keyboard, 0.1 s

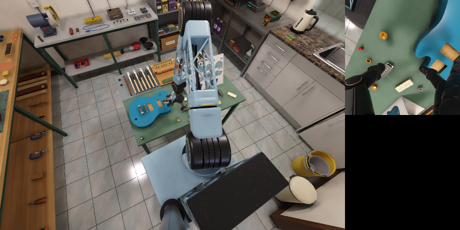R 37 1016 671, -3 100 2, -84 -4 54, 90, tips 0 -58 176, 30 124 157, 0 56 178, -30 125 157. Camera 1118, 0 87 49, 100 0 0

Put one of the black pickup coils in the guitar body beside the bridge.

> d18 f4 w3 q10
